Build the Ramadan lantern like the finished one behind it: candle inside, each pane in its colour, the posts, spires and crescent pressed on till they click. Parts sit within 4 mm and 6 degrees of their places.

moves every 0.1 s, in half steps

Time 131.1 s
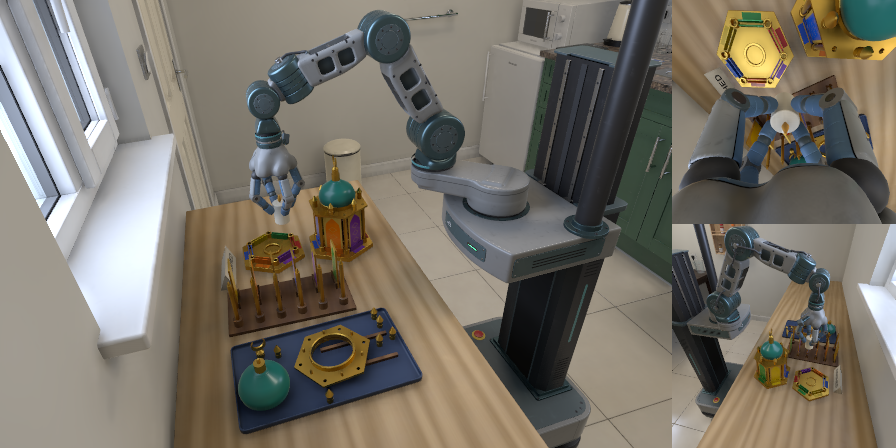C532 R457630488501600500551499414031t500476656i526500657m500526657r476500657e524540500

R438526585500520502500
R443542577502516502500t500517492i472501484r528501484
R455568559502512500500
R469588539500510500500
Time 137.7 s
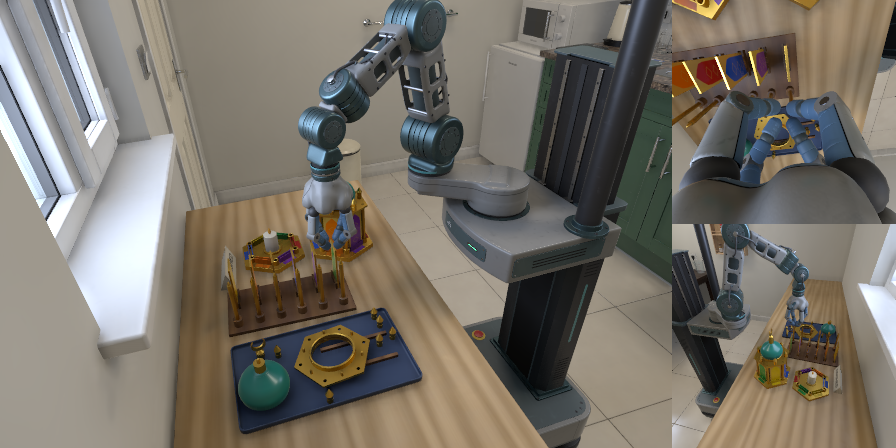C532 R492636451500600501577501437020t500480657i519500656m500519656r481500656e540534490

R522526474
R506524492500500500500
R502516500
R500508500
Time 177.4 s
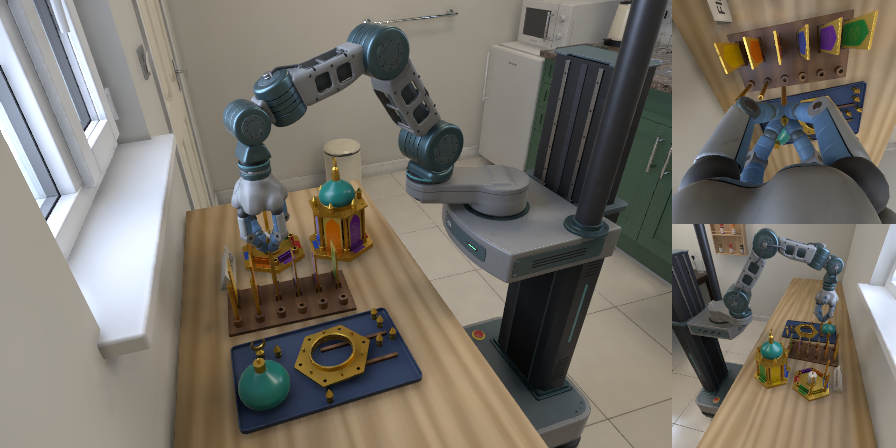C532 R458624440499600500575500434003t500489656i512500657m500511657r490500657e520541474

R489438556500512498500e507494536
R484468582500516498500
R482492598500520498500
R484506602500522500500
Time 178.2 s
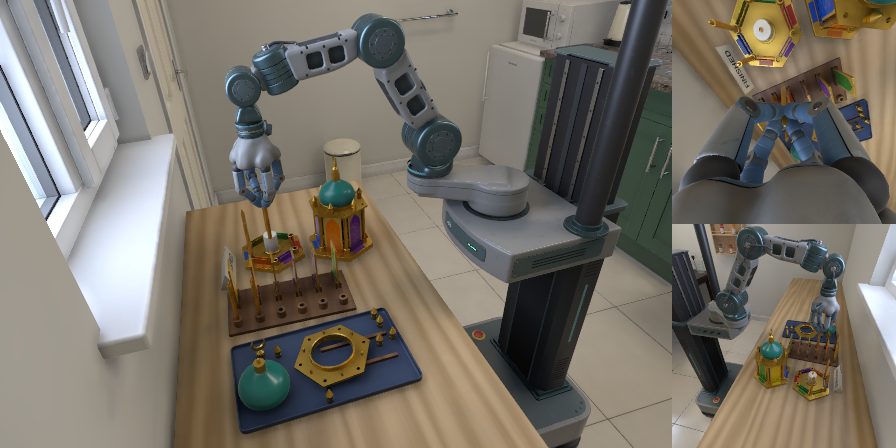C532 R451620477500600500555500416003t500489656i512500657m500511657r490500657e520540492

R489572564500512500500
R493580536
R498576516
R500558506
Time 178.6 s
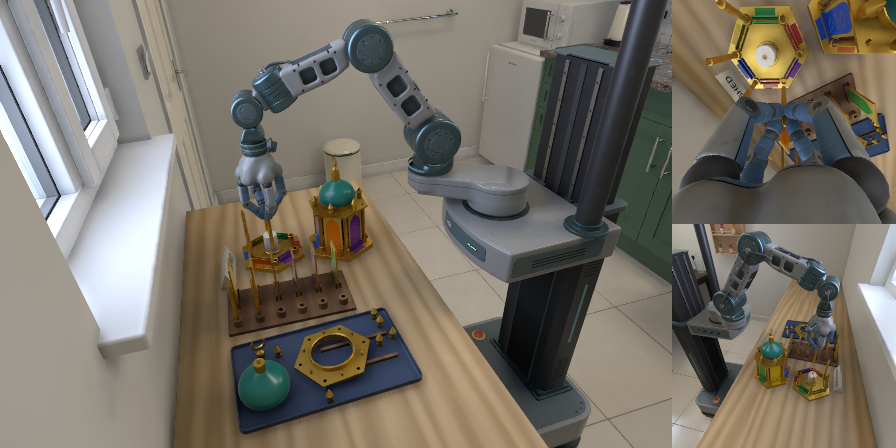C532 R449637486501600500550499413003t500489656i512500657m500511657r490500657e515544496

R500538500
R500520500
R500510500
hold
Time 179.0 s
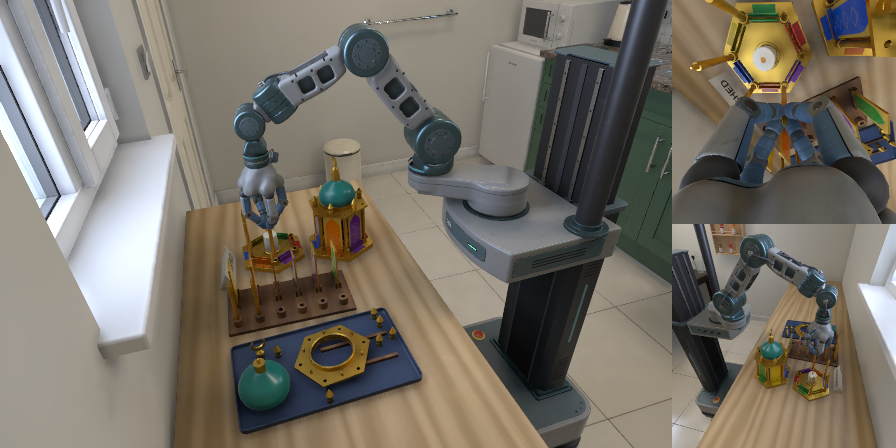C532 R449642487500600500550500413003t500489656i512500657m500511657r490500657e513545496

R500500498500502500500
Rt500517490m500472480
hold
hold
R502502500t500526482i460500466m500459464r540500465
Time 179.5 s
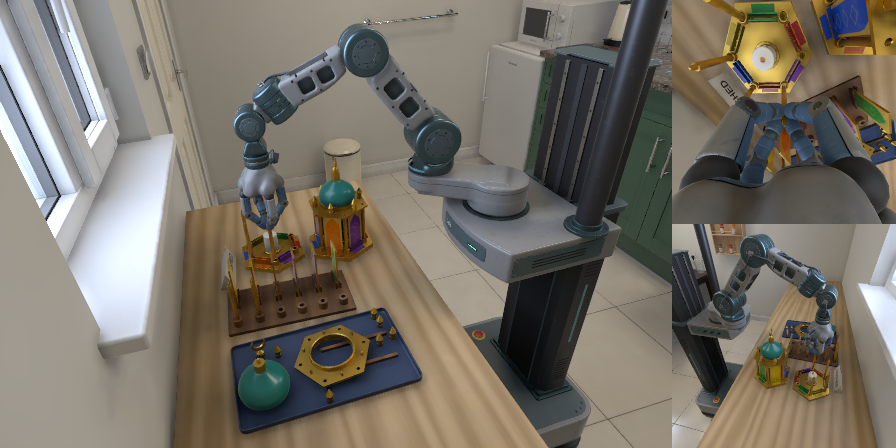C532 R449642487500600500549500413003t500489656i512500657m500511657r490500657e513545496

R504504500t500535471i451500448m500450446r549500446
R504506500i450500447m500450445r550500445
R502510500t500535471i450500447m500450444
R500512500
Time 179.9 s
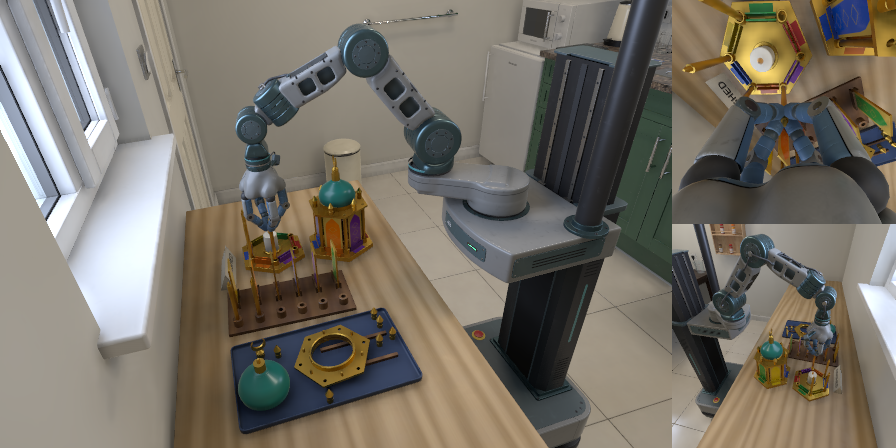C532 R450644487500600500549500413002t500490656i511500656m500511657r490500657e513545496

R500512500
R498510500
R498510500
R498510500
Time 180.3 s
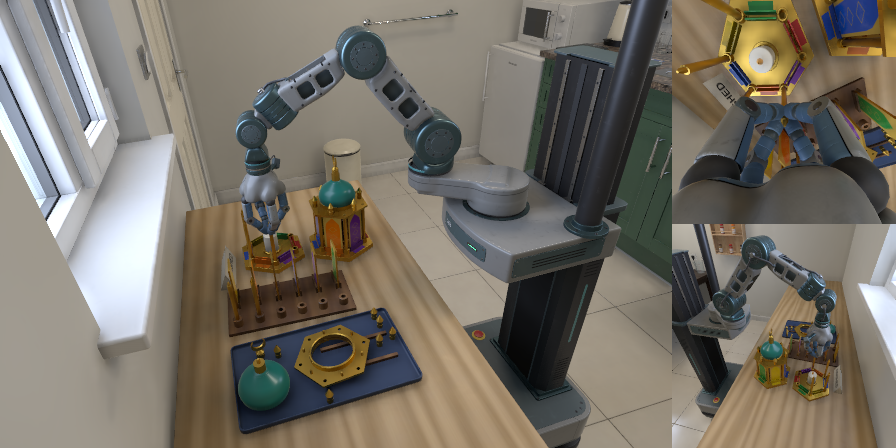C532 R450646487500600500549500413002t500490656i511500656m500511657r490500657e512546496

R500512500
R500510500
R500508500
R500508500
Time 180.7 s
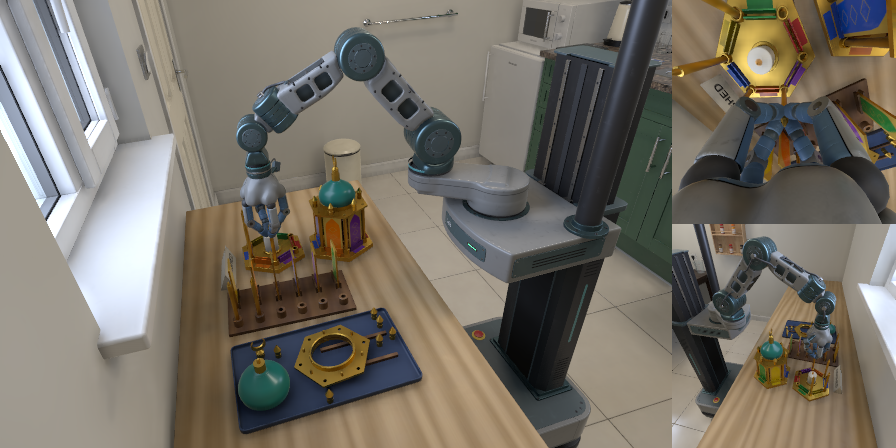C532 R449648486500600500549500413002t500490656i511500656m500511657r490500657e511547496

R500508500
R500510500
R500514500
R500514500
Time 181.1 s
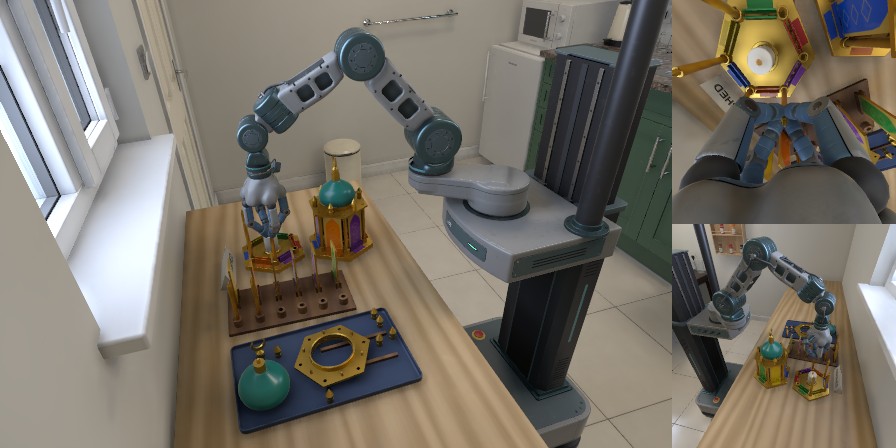C532 R450649487500600500549500413002t500490656i511500656m500511657r490500657e511547496

R500518500
R500520500
R498502500500500500500t500536469i450500446m500451445
hold
hold
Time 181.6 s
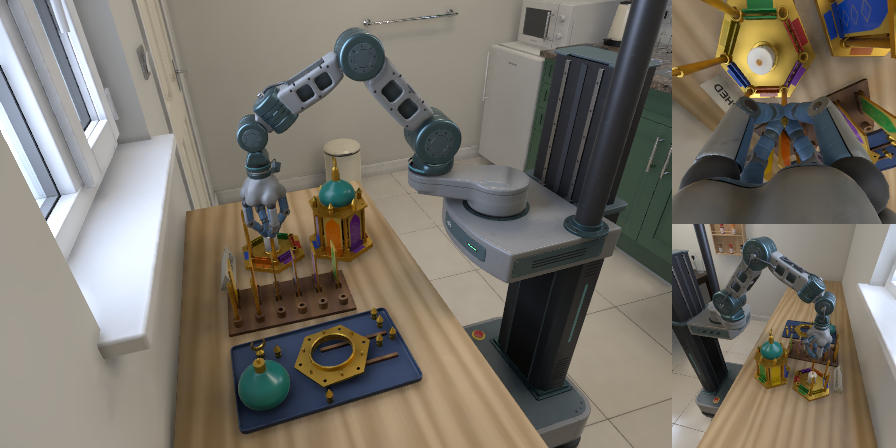C532 R450649487500600500549500413002t500490656i511500656m500511657r490500657e511547496

hold
hold
hold
R500500500
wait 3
Rt500531475i455500456m500455455r545500455
Rt500514491i477500485m500477485r523500485
Rt500499500i501500500m500501500r499500500
Rt500497500i503500500m500503500r497500500
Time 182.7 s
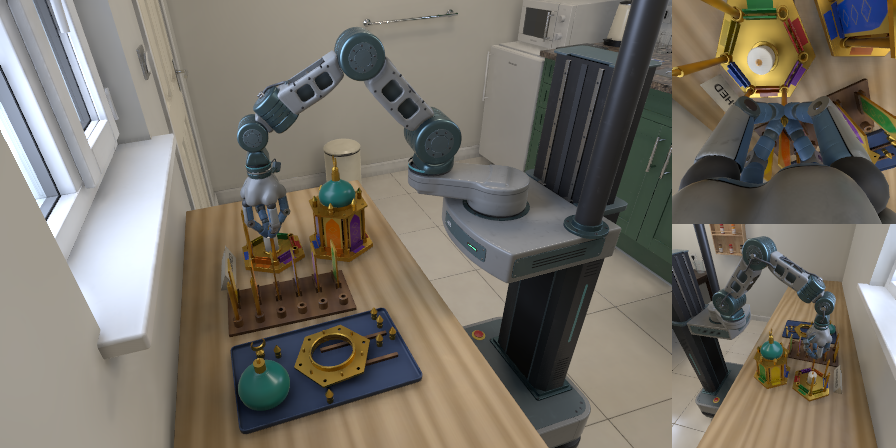C532 R450649487500600500549500413004t500488656i512500657m500512657r489500657e511547496

Rt500495500i504500500m500505500r495500500
Rt500492500i507500500m500508500r491500500
Rt500492501i508500500m500508500r491500500
Rt500495501i506500500m500505500r494500500
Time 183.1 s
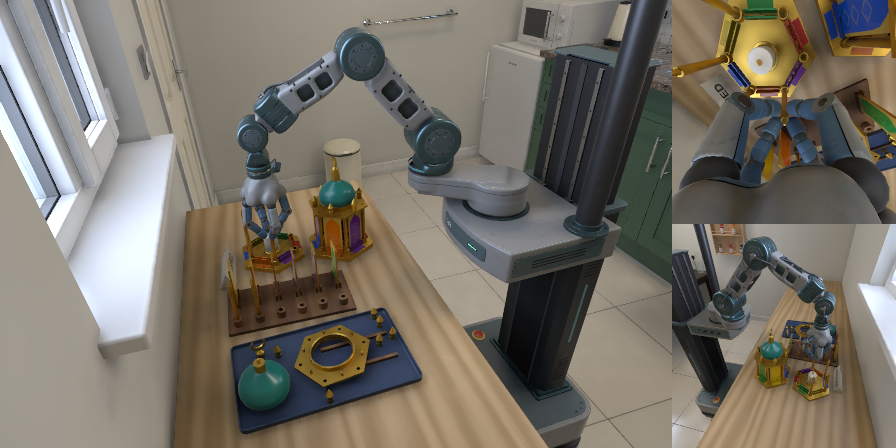C532 R449649487500600500549500413019t500481656i519500657m500519657r482500657e511547496

R500498500i502500500
R500478500
R500452500
R500442488500504500500
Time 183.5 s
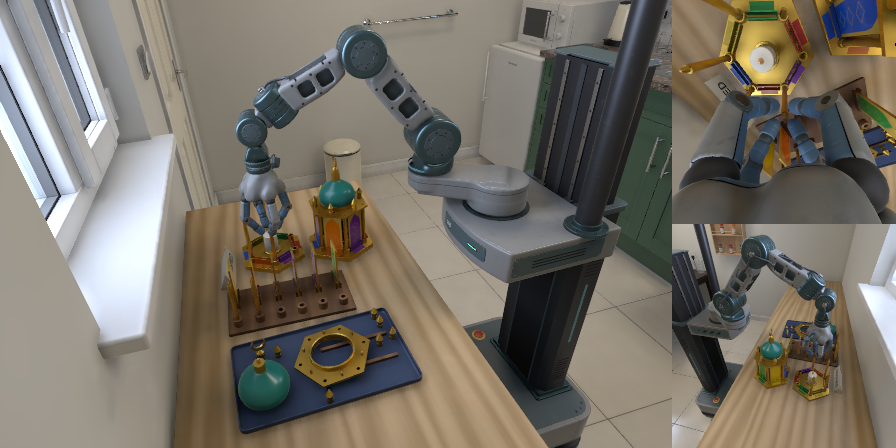C532 R450644487500600500549500413023t500479657i521500657m500521657r479500657e513545496

R499448472500508500500
R495468446502518498500
R493484424500530498500
R492494414500536500500
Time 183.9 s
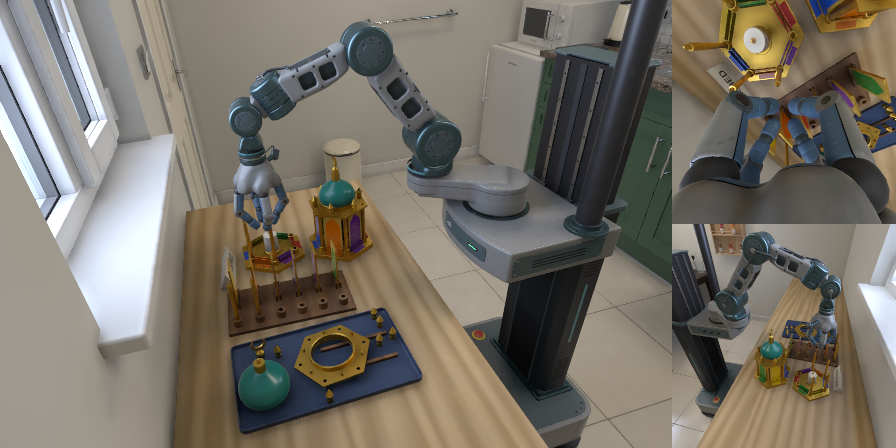C532 R449636476500600500537500407023t500479657i521500657m500521657r479500657e514544490

R494496418500538500500
R493496422500538500500
R493496422500540500500
R494496420500540500500
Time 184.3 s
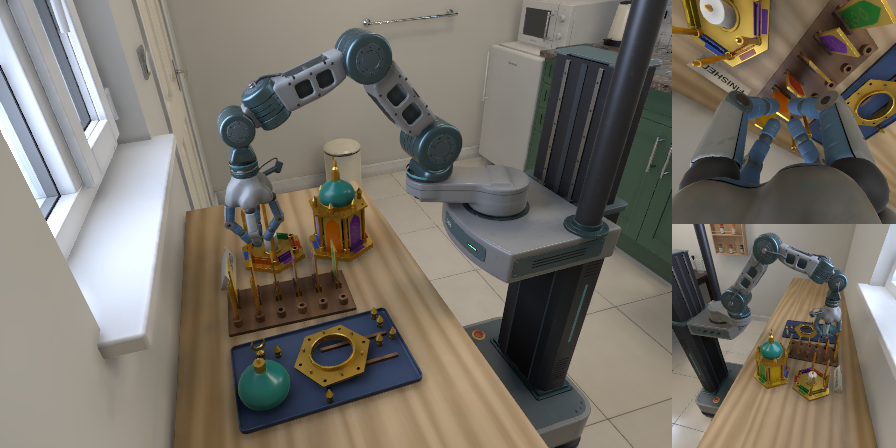C532 R448635459500600500509500400023t500479657i521500657m500521657r479500657e512545480

R494496416500538500500
R492504414500534500500
R494514414500530500500
R495524436500518500500
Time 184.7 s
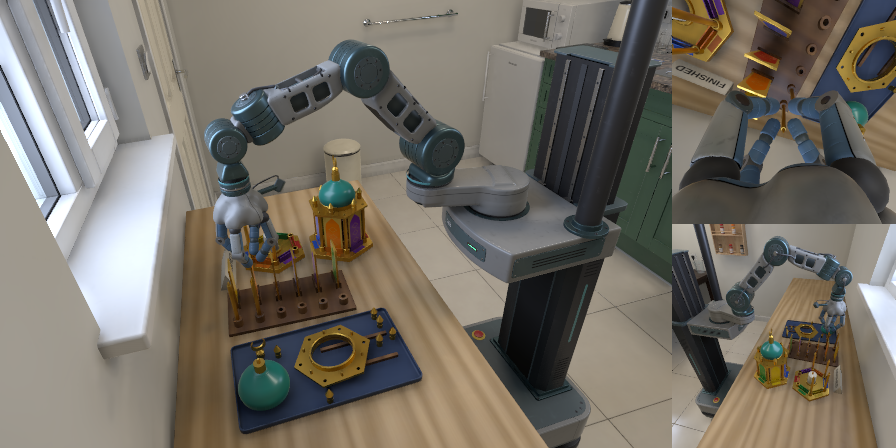C532 R446636440500600501484501401023t500479657i521500657m500521657r479500657e509549468

R497528468
R498524492
R500516498498500502500
hold
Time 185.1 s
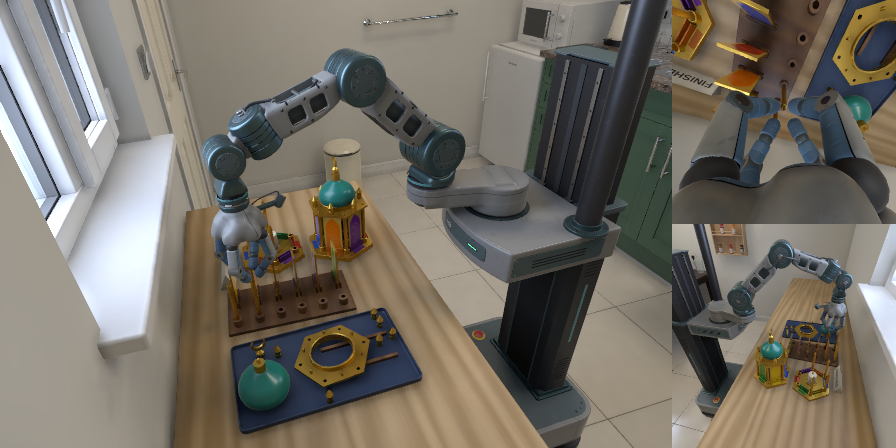C532 R446641436500600500481500402023t500479657i521500657m500521657r479500657e507551465

R500502500
hold
hold
hold
R500516502
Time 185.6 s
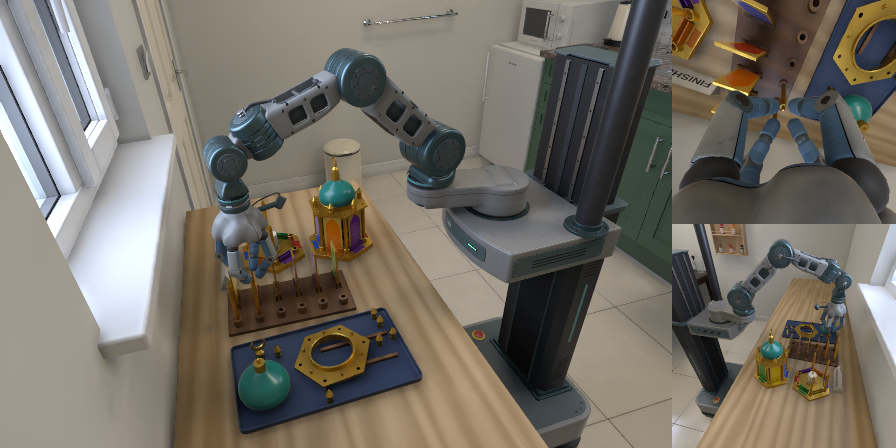C532 R446641436500600500481500402023t500479657i521500657m500521657r479500657e507551465

R500534504
R500540502
R500534500
R500520500
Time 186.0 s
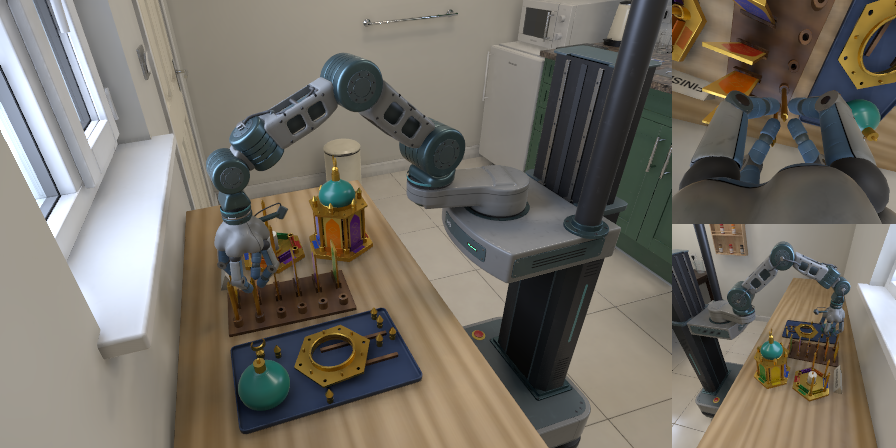C532 R446649436500600500481500402023t500479657i521500657m500521657r479500657e506554464

hold
hold
Rt500504500i496500500m500496500r504500500
hold
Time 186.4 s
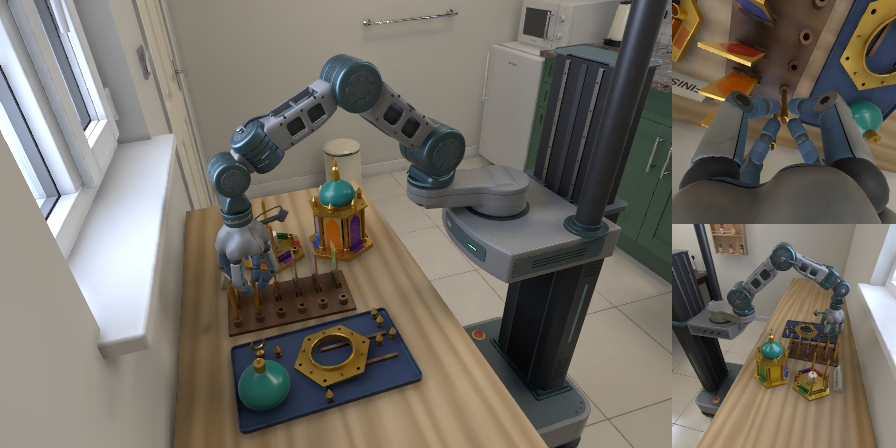C532 R446650436500600500481500402020t500480657i520500657m500519657r480500657e505554464

Rt500504500m500496500
Rt500504500i496500500m500496500r504500500
Rt500504500i496500500m500496500r504500500
Rt500504500m500496500r504500500
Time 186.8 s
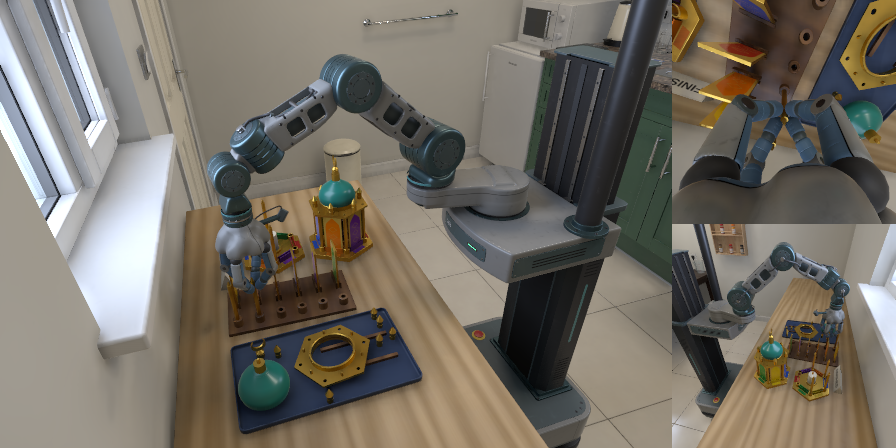C532 R446650436500600500481500402010t500485657i515500657m500515657r485500657e505554464

Rt500504500i496500500m500496500r504500500
Rt500504500i496500500m500496500r504500500
Rt500499500i496500500m500501500r504500500
Rt500504498i495500497m500494497r506500497
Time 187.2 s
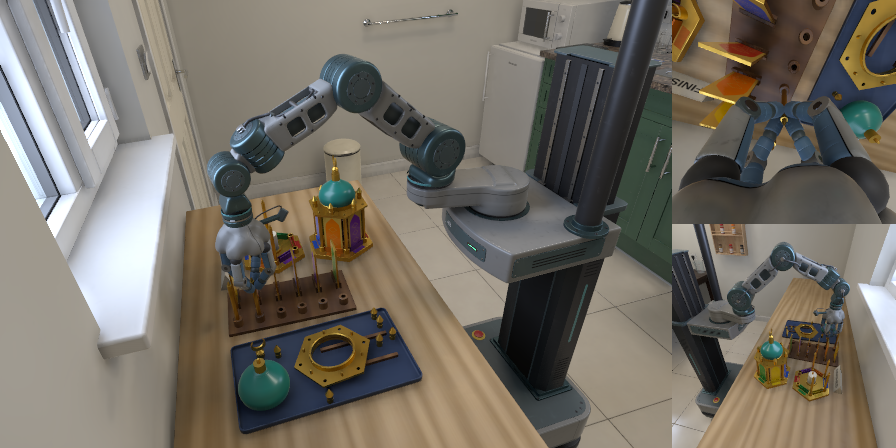C532 R446649436500600500481500402008t500487658i513500658m500514658r487500658e505554464

Rt500511493i484500490m500482489r516500490
Rt500518489i474500482m500473482r526500482
Rt500518489i473500481m500472481r527500481
hold
hold
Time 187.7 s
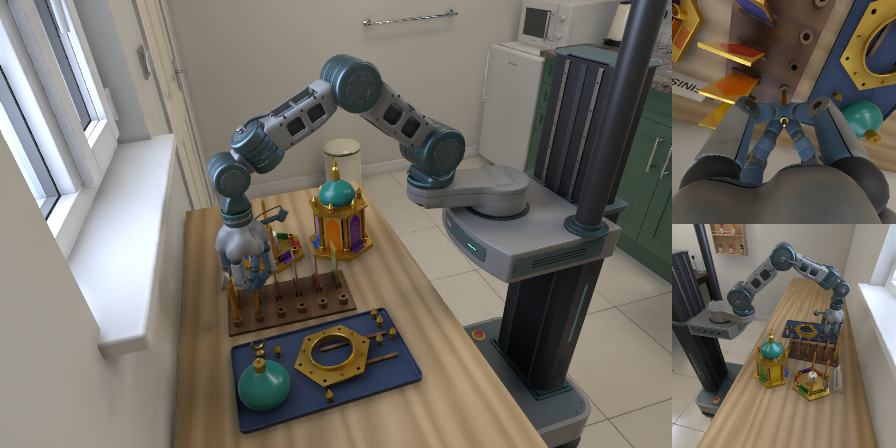C532 R446650436500600500481500402003t500489656i512500656m500511656r489500657e505554464

R500488500i474500482
R500474502
R502464508
R504458514
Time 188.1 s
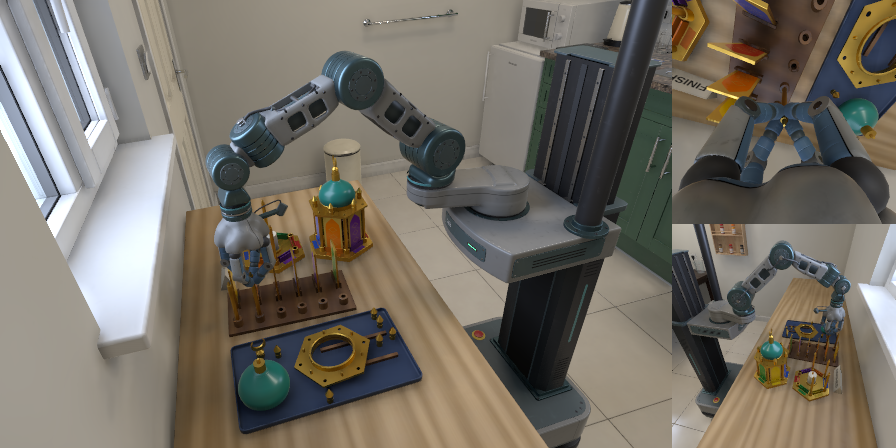C532 R446645437500600500481500402003t500489656i512500656m500511656r489500657e507552465

R505442530500506500500
R507424546500510500500
R507416558500512498500
R509414562500514498500
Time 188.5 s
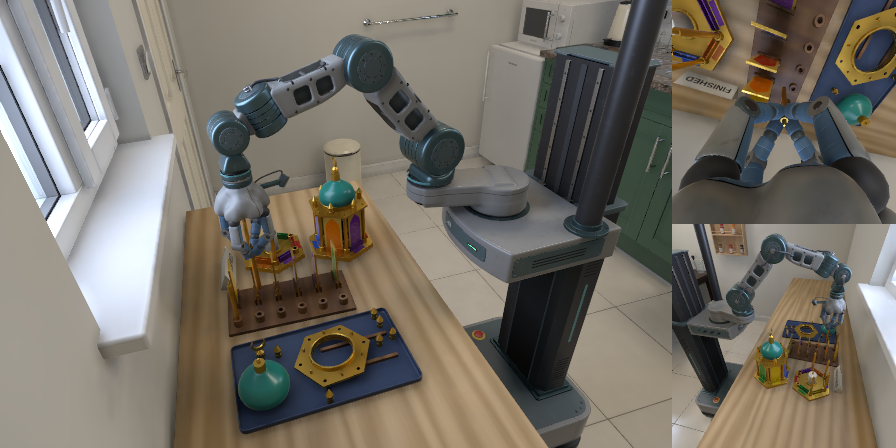C532 R447630446500600500475500403003t500489656i512500656m500511656r489500656e512546472

R511416566500518498500
R511418572500520500500
R512430580500520500500
R512444590502520498500
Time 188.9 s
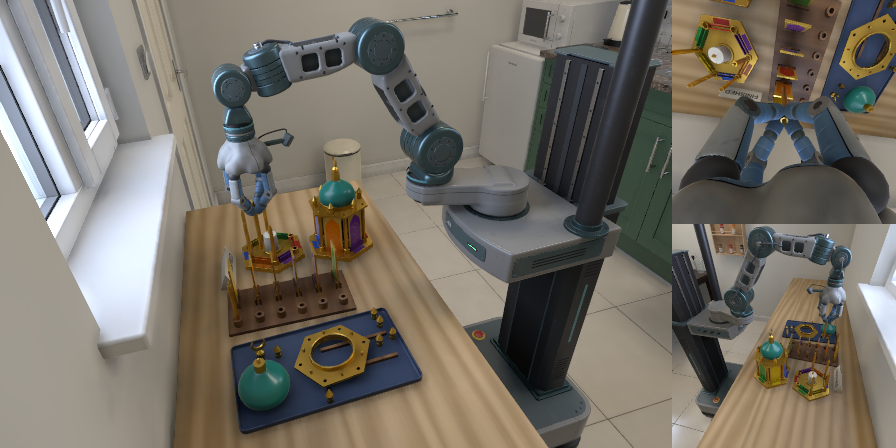C532 R449613461499600499462499408003t500489656i512500656m500511656r489500656e519540481

R514464598502520498500
R516484604500522500500
R518500606500522500500
R516510606500520498500
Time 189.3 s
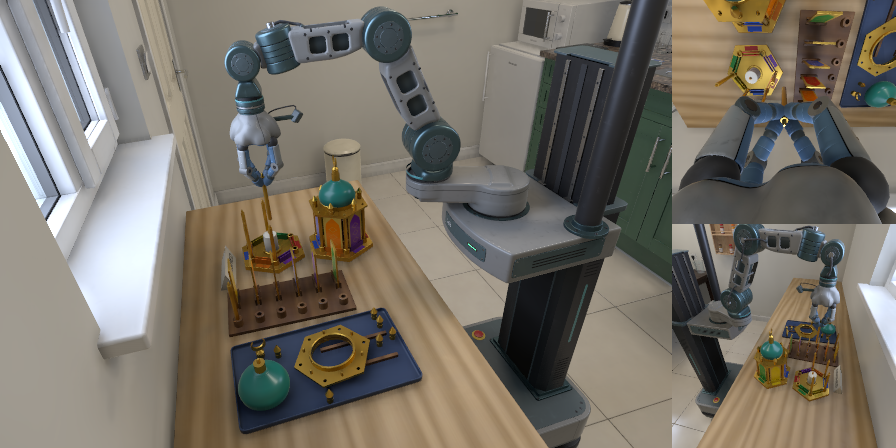C532 R453609483499600500448499415003t500489656i512500656m500511656r489500656e524537491

R514516606500518498500e513498552
R516520604502518500500e513498552
R516532600502516500500e509500544
R514550588500514500500
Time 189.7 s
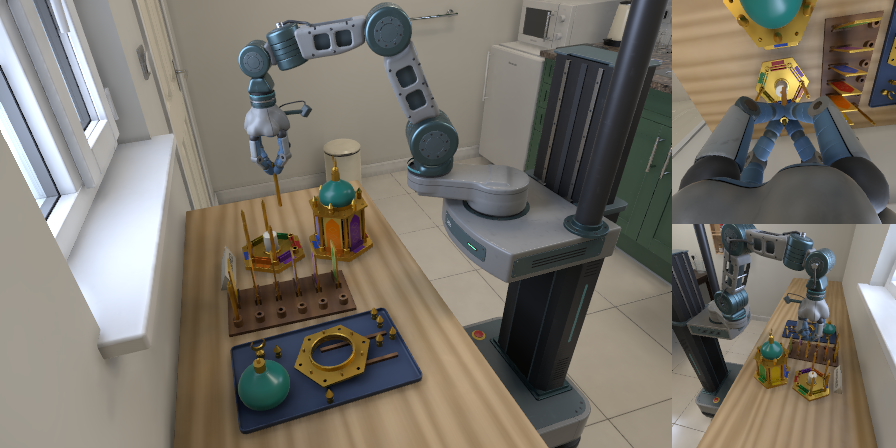C532 R456613506500600500437500422003t500489656i512500656m500511656r489500656e527537501

R509574566500512500500
R507590546500508500500
R504592522
R500584506
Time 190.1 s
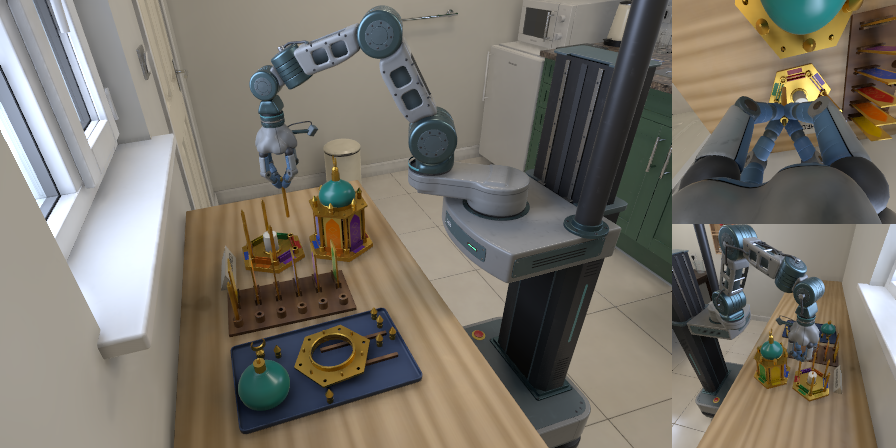C532 R457631516501600500432500426003t500489656i512500656m500511656r489500656e523539507

R500562500
R500540498
R500522500
R500512500
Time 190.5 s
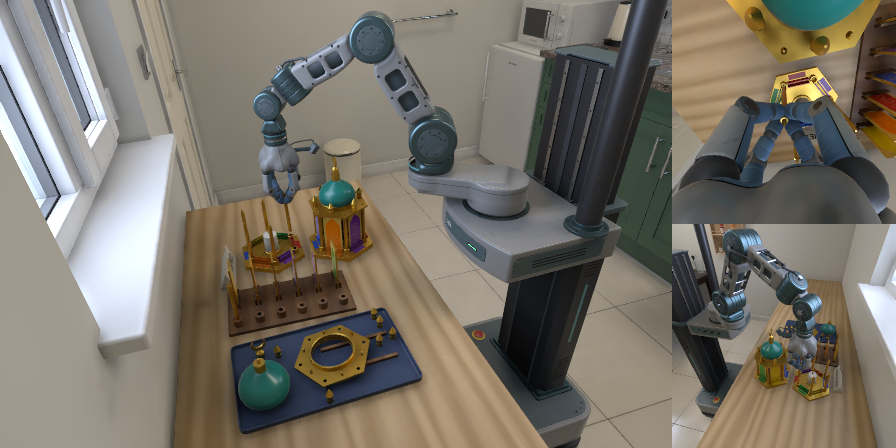C532 R457641516500600500433500426003t500489656i512500656m500511656r489500656e519541507

hold
hold
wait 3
R500502500t500526482i461500467m500461467r539500466
R498508500t500534472i452500449m500451449r548500448
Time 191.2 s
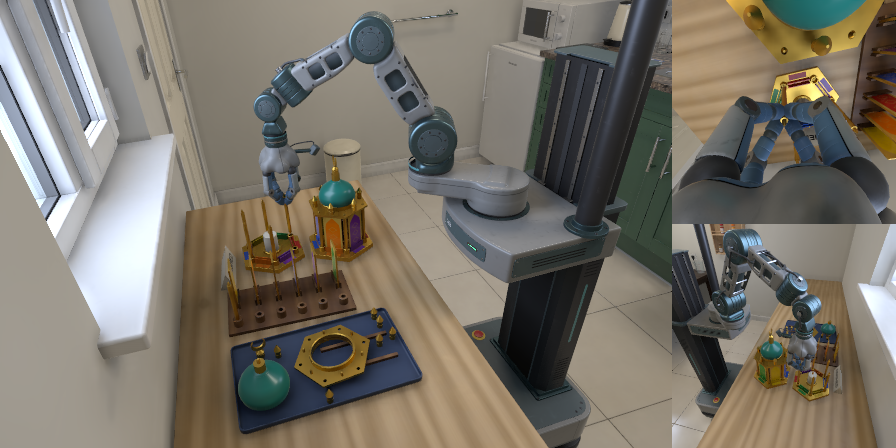C532 R457642516500600500433500426003t500489656i511500656m500511656r489500656e519541508

R498512500t500535471i451500448m500451448r549500447
R500512500r548500447
R500510500i452500448
R500510500
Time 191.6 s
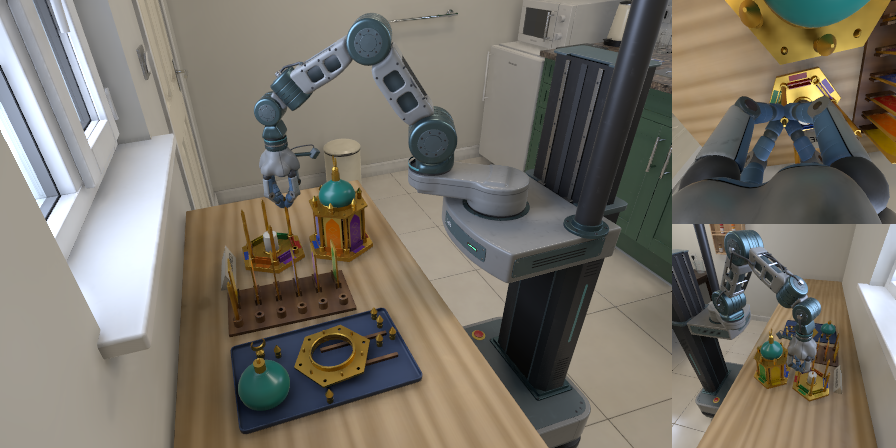C532 R457645516500600500433500426002t500490656i511500656m500511656r490500656e518542508

R500510500
R502512500
R502512502
R500512502
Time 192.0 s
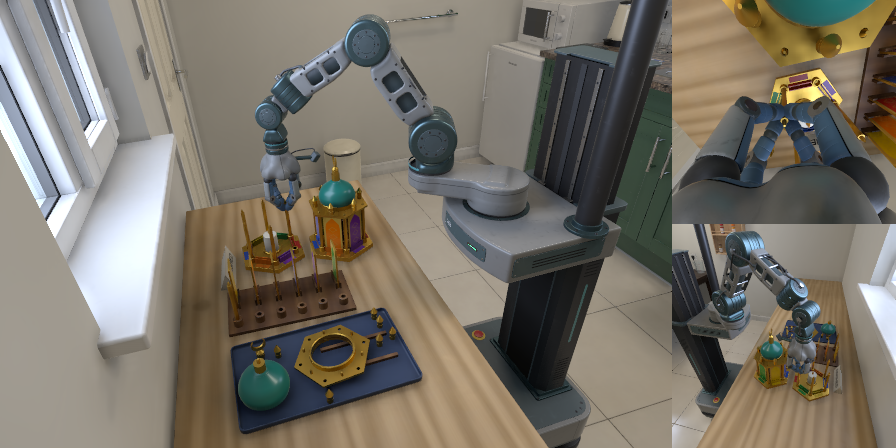C532 R457647516500600500433500426002t500490656i511500656m500511656r490500656e517543508

R500510500
R500508500
R502508500
R500510500
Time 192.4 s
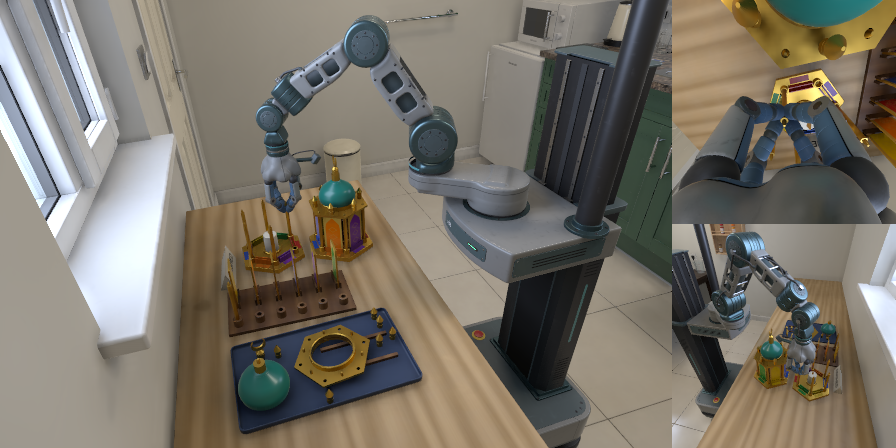C532 R457649517500600500433500426002t500490656i511500656m500511656r490500656e516543508

R498512500
R498514500
R500518500
R500520500
